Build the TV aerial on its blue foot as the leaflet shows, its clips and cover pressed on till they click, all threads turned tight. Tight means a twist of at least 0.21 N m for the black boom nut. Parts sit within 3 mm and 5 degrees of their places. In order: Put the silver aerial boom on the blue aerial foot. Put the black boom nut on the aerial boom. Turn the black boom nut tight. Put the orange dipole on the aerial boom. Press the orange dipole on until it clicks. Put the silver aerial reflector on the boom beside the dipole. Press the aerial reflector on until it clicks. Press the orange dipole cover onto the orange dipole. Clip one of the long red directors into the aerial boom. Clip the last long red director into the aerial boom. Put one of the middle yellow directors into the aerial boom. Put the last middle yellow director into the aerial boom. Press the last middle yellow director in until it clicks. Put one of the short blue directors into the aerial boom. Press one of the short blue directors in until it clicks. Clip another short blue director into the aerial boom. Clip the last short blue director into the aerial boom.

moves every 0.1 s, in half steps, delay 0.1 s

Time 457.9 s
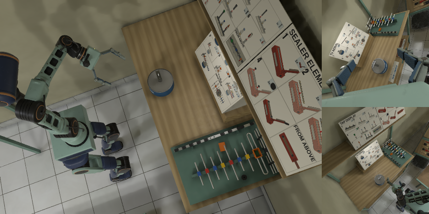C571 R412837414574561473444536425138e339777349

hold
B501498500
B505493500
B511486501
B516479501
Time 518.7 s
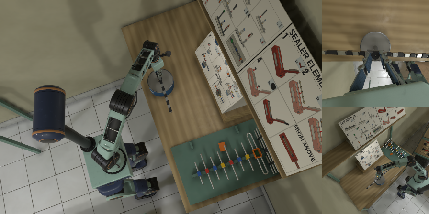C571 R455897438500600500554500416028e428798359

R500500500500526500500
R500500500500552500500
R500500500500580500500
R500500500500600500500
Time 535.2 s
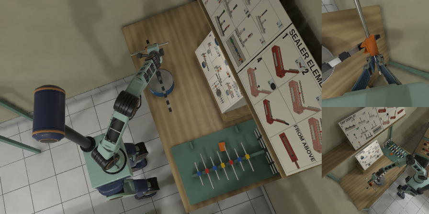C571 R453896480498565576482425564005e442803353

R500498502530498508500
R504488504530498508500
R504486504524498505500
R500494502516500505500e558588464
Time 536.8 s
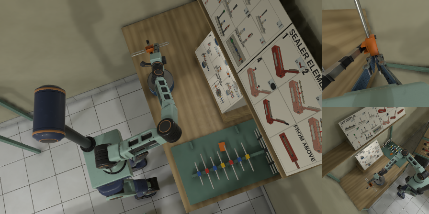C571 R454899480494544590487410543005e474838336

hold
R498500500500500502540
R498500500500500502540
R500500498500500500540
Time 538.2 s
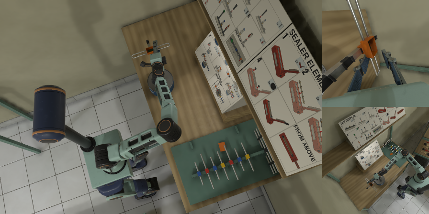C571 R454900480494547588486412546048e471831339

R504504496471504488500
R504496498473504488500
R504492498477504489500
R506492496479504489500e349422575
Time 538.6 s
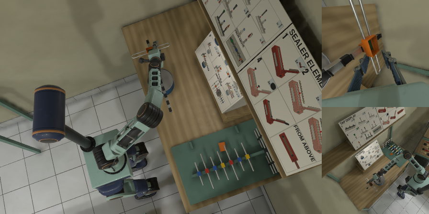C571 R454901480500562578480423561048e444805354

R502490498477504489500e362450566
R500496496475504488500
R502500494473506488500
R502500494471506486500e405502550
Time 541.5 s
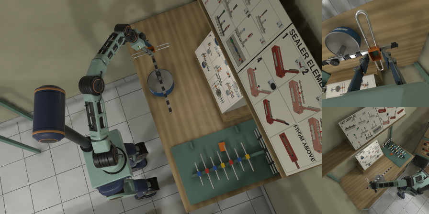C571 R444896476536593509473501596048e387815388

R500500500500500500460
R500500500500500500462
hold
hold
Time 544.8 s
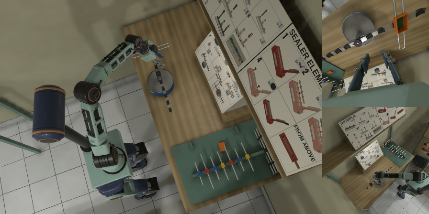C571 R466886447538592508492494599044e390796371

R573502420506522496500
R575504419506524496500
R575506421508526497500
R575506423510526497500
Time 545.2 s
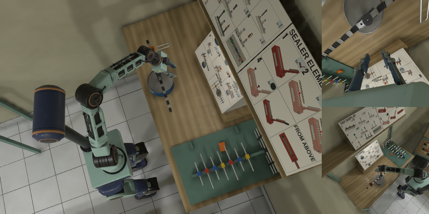C571 R482886430541591507509488599044e395792366

R575506421510526497500
R577506419510526497500
R575508423510526497500
R577508423510528497500
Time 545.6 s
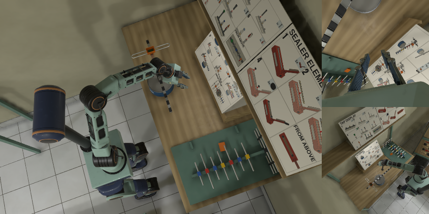C571 R499888413544589506527480594044e401791362

R577508423510528497500
R577508423512526497500
R575510421512526495500
R577510421512526495500
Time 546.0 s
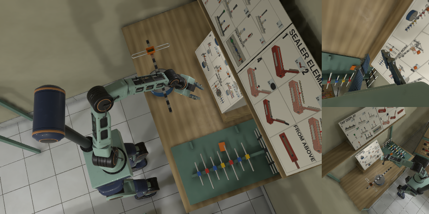C571 R515889396547588505545471584044e409791361

R577510425512526495500
R577510425512526495500
R577510423512526495500
R575510424512524495500
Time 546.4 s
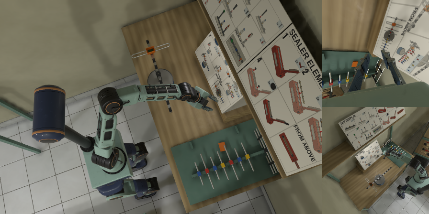C571 R532892379551586503560462571044e421794359

R577512423512524495500
R575512426512522495500
R577512425512522495500e559524484
R577512425512520495500
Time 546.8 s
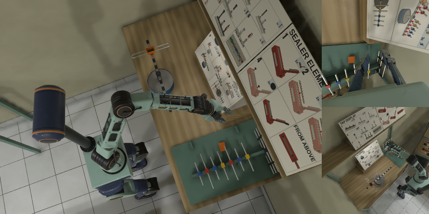C571 R549895362554584502570454555044e434798355

R577514427512520495500
R579514425512520495500
R579516427510518495500
R579518427510518495500
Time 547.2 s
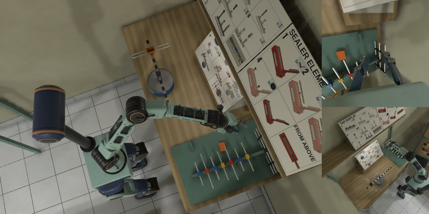C571 R566898346556583501576448539044e448806349

R581520427510516495500
R578520431508514495500
R574522436506510496500
R561522452504506496500
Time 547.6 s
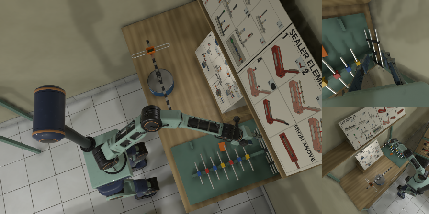C571 R584903331558581500579444526044e462817341

R544520469
R525512488
R510506499500500498500
hold
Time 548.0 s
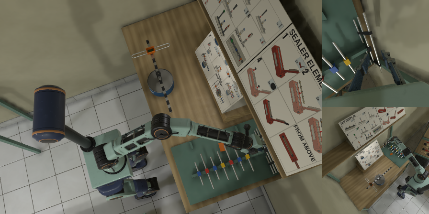C571 R592906325559581500578443524044e467823337

hold
R500500500500500500477
hold
hold
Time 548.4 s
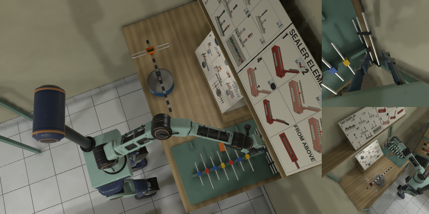C571 R592906325559581500578443524039e467823338

hold
hold
hold
hold
R506508502
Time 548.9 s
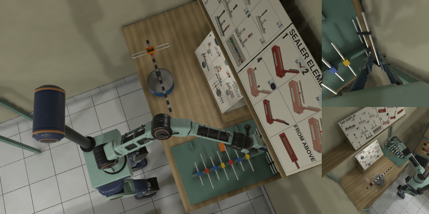C571 R592907325559581500578443524021e467823338

R512518503
R520526501
R522526499
R518524501
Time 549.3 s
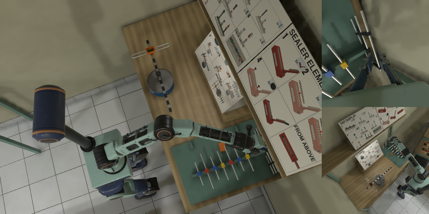C571 R595911325559581500579443524021e470829337

R512518501
hold
R502502498
hold
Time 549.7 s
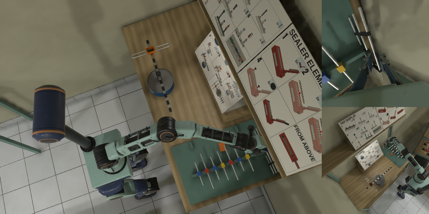C571 R597914325559581500578443524021e472832336

hold
R500500500500500500479
hold
hold
hold
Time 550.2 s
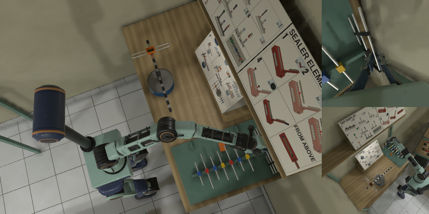C571 R597914325559581500578443524007e472832336

hold
hold
R500496500
R500482500
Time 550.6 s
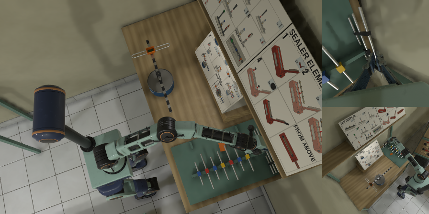C571 R597914325559581500578443524006e472832336

R500462500500500498500
R498446502
R498438502500500498500
R492444501
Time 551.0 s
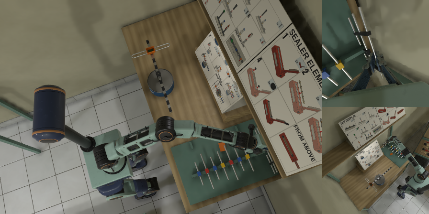C571 R597905325560580500578442524006e470827336

R480458503
R463464508500498500500
R447462517500494500500
R428460524500492500500
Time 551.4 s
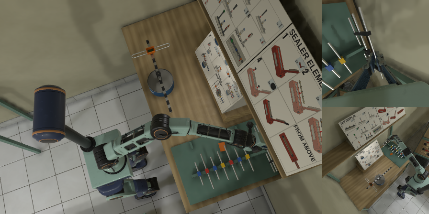C571 R591896326561579501577441525006e463816338

R418460533500488502500
R413460539500486502500e427428508
R411462545500486502500
R411466551500484502500
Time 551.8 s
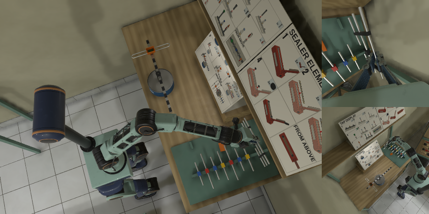C571 R574887334561579506574441531006e446799339

R415466553500482502500
R418468557500482504500
R418468563500480504500
R422470567500480502500
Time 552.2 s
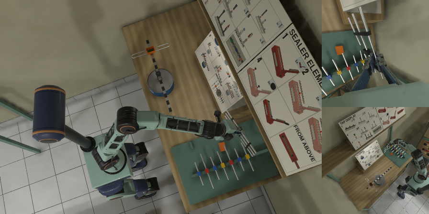C571 R555879346559580514570441541006e430788337

R426470570500480500500
R425470575500478502500
R427472578500478502500
R429474584502476502500
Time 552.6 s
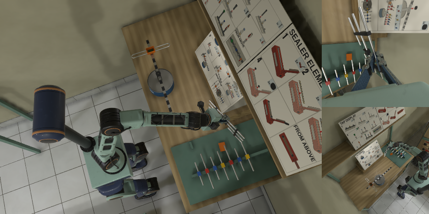C571 R538873361556580523562441552006e417782333

R431476586502476502500
R435476584500476502500
R437476586500476500500
R436478588500476500500
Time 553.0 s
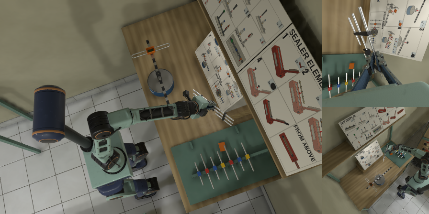C571 R523868379551580532553442562006e409780329

R436480590500474500500
R440482590500474500500
R440484592502474502500
R440484594502474502500
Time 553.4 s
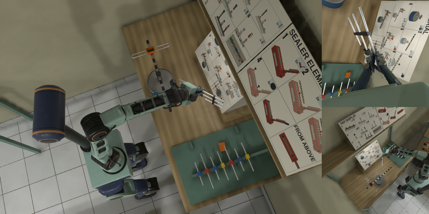C571 R510864399544580541540442571006e405779329

R442486593500476500500
R440488594500474500500
R440490592502474500500
R442492591502476500500
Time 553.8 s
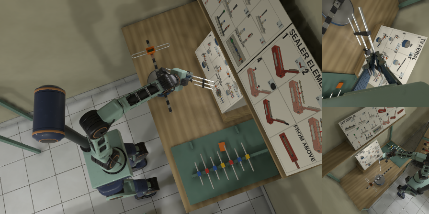C571 R496861419535580548526442577006e405780333

R440494590500476500500
R438494594500476500500e502510536
R440496592502476500500e500510538
R438498592502476500500
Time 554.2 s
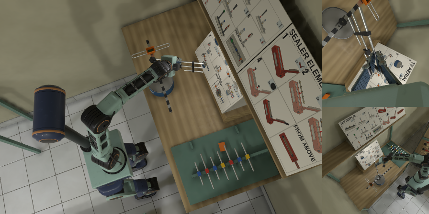C571 R483860439526580554512442581006e406782340

R438502590502478500500
R437504586502478500500
R434506590502478500500
R435510586502480500500
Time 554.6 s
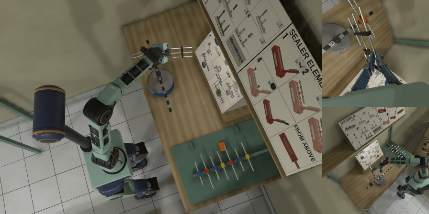C571 R469860458516580558499442581006e407785350

R435516582502480500500
R437518574502482500500
R440520570500484500500
R444524563500488500500
